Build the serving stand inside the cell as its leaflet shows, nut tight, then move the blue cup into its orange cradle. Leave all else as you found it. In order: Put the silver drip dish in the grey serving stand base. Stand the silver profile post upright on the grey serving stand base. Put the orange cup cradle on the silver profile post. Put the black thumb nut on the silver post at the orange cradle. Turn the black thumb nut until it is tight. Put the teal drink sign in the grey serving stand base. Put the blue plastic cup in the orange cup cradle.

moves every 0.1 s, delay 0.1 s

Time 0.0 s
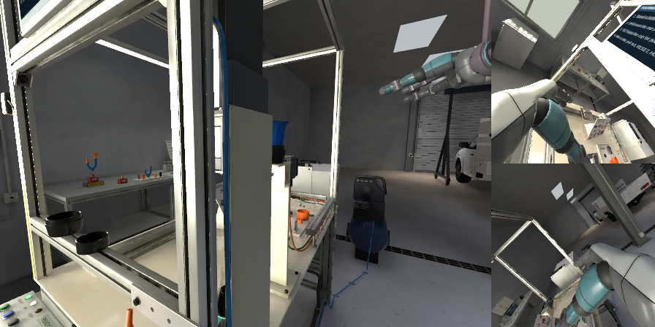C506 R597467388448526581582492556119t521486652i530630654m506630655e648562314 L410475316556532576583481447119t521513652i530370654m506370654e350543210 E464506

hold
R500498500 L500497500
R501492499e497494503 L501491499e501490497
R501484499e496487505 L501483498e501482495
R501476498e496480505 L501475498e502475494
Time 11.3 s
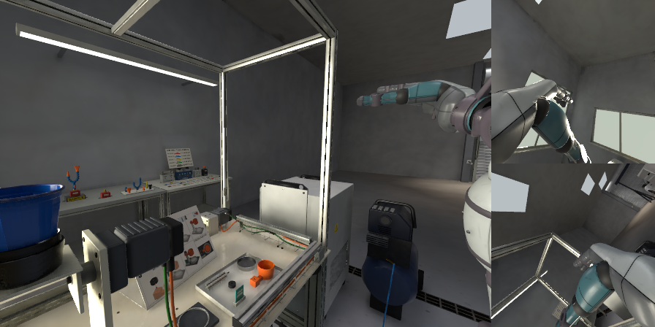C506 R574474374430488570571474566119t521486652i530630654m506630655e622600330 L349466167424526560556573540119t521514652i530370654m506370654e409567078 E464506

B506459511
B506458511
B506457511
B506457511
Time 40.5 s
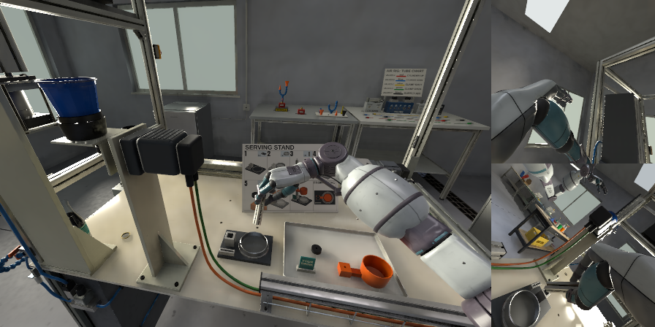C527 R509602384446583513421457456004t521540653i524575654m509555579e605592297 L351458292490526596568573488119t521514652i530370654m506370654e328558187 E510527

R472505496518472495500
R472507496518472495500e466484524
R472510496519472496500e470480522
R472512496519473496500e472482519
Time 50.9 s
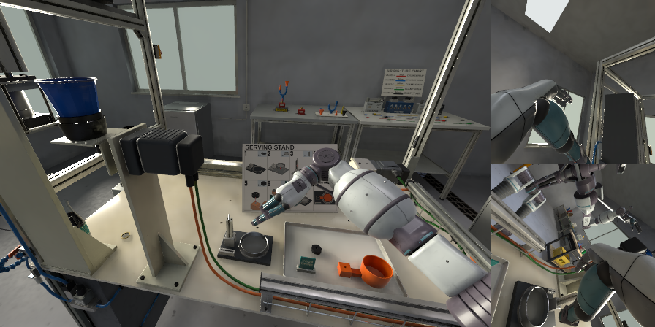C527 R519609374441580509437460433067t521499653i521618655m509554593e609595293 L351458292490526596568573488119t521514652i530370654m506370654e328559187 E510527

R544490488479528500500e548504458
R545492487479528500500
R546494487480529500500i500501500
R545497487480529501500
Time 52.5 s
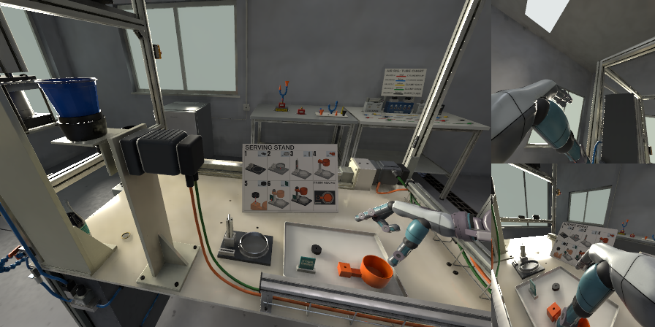C527 R594613354447584508481479596077t521492653i521624654m509554593e664567217 L351458292490526596568573488119t521514652i530370654m506370654e328558187 E510527

R542520488484526505500
R534518491486522505500
R524514494490516504500
R514509496494510502500
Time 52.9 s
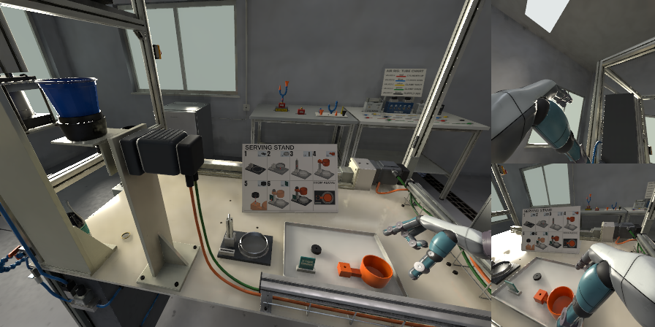C527 R608619350443581510514498599077t521492653i521624654m509554593e666562210 L351458292490526596568573488119t521514652i530370654m506370654e328558187 E510527

R506505498497504500500
hold
hold
hold
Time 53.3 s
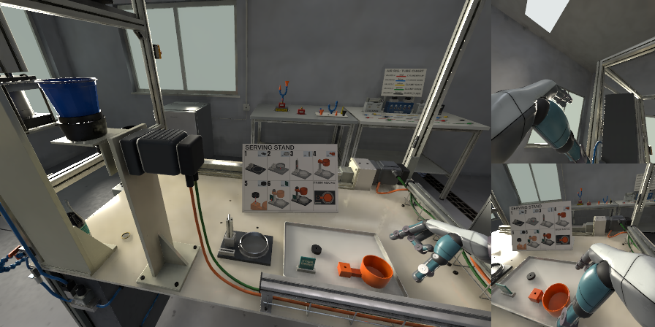C527 R610620349443582510517500598077t521492653i521624654m509554593e666561209 L351458292490526596568573488119t521514652i530370654m506370654e328558187 E510527

Rm500500501
Rt500499500i503502500m499501514
Rt500497499i506504499m498515539
Rt500495499i507505499m497550555
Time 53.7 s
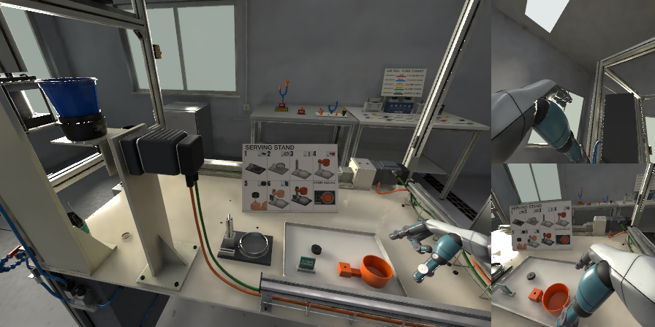C527 R610620349443582510517500598080t521491653i524626654m508556612e666561209 L351458292490526596568573488119t521514652i530370654m506370654e328558187 E510527

Ri505504499m498565544
Rm499551518
Rm500527502
Rm500514499
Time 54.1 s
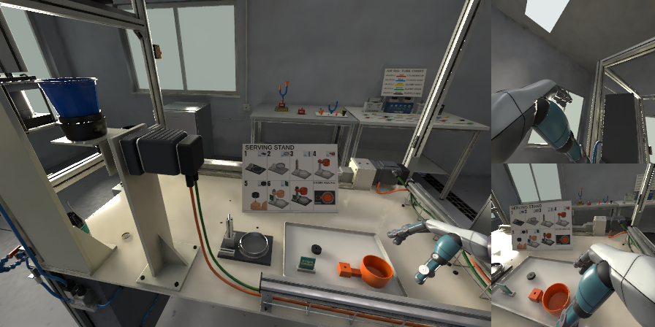C527 R610620349443582510517500599117t521487652i529626655m505622654e666561209 L351458292490526596568573488119t521514652i530370654m506370654e328558187 E510527

Ri501503499
hold
hold
Ri500503499
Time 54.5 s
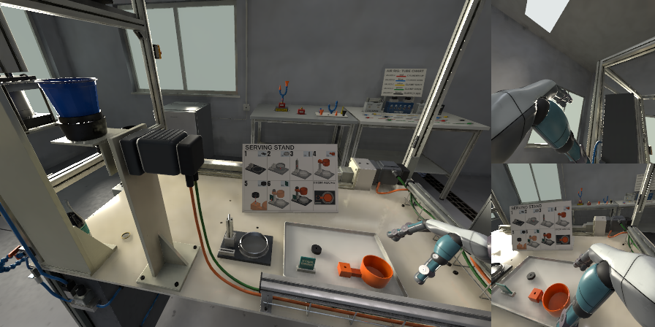C527 R610620349443582510517500599119t521487652i530627655m505630654e666561209 L351458292490526596568573488119t521514652i530370654m506370654e328558187 E510527

hold
Rt500506501i500499500m500498500
R498502500t500509501i500495500m500494500
R495506501t500508501i500493500m500491500
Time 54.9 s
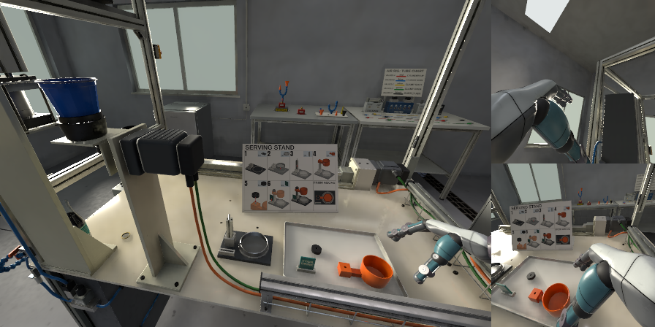C527 R610621349443582510517500598112t521492653i530622656m505627654e666561209 L351458292490526596568573488119t521514652i530370654m506370654e328558187 E510527

R491512501t500506500i500494499m500494500
R487517502t500504500m500494500
R484521502t500503500i500501499m500495500
R484522502t500502500i500501499m500499500
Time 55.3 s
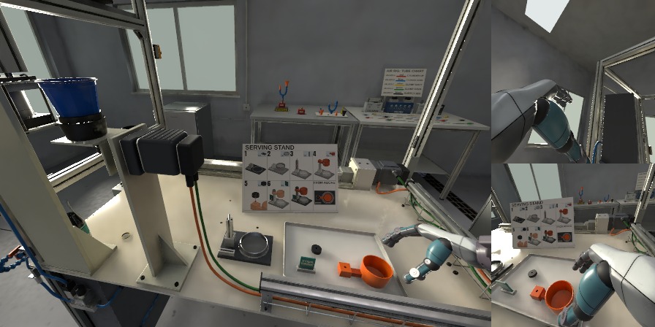C527 R605627350443582510517500599098t521499653i530617655m505619654e665564211 L351458292490526596568573488119t521514652i530370654m506370654e328558187 E510527

R484521502t500501500m500498500e498507509
R485520502i500499500
R488517502
R490515501
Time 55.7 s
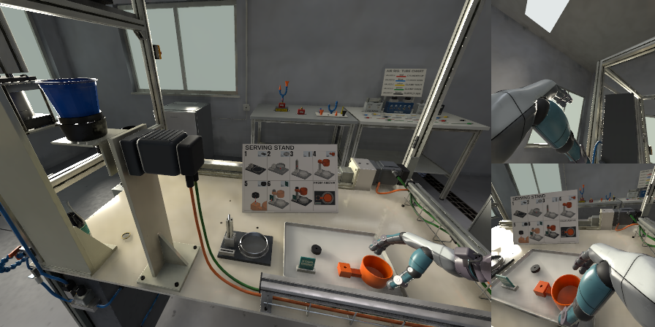C527 R599636351443582510517500599097t521500653i530617654m505617654e664568215 L351458292490526596568573488119t521514652i530370654m506370654e328559187 E510527

R493511501
R495507501
R498503501
hold
